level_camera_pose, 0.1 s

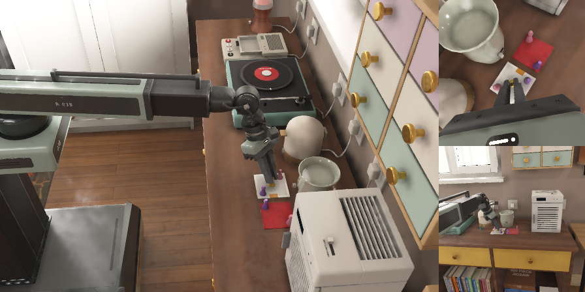R 147 958 865, 30 91 -27, -65 -1 -76, 11. Camera 996, 0 69 72, 100 1 0
R537740466530591473435499424011

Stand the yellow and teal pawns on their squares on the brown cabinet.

R537741466526594477435499424000
